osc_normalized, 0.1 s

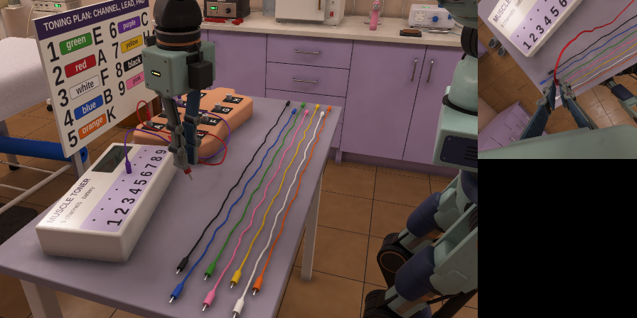R 477 468 221, 3 -1 -100, -20 -98 0, 11. Base. Camera 133 965 549, 38 -78 -49, -90 -44 -1

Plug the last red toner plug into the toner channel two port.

[0.061, -0.011, 0.000, -0.013, -0.074, 0.092, 1.00, 0.000, 0.000, 0.000]
